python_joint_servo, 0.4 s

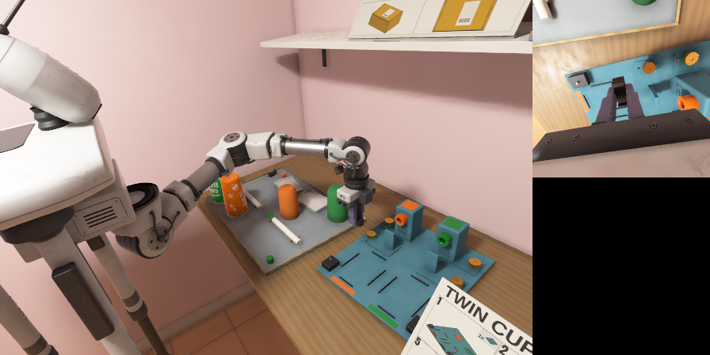R joints -28 102 92 85 -102 -89 28, 796 -145 927, 0 0 -100, 100 10 0, 17. Torso joints 597. Base. Camera 271 -697 1508, 37 80 -48, 86 -48 -15
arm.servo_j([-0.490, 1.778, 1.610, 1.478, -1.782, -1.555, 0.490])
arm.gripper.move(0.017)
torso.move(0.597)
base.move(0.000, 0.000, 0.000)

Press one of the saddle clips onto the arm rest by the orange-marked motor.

arm.servo_j([-0.224, 1.730, 1.656, 1.073, -1.746, -1.569, 0.628])
arm.gripper.move(0.000)
